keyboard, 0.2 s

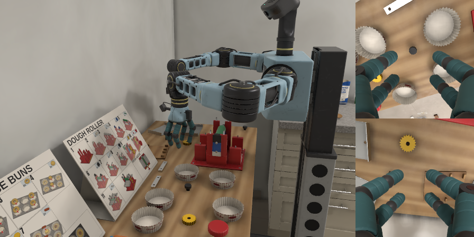R -8 436 1405, 1 100 -1, -10 -1 -99, 28, tips 19 -22 131, 19 22 131, -19 22 131, -19 -22 131. L 1 424 1010, 0 100 0, 64 0 77, 44, tips 19 31 131, 19 -30 131, -19 -30 131, -19 30 131. Base. Camera 612, -1 32 95, 100 2 0

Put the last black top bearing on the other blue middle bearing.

R> a21 f37 w30 q1
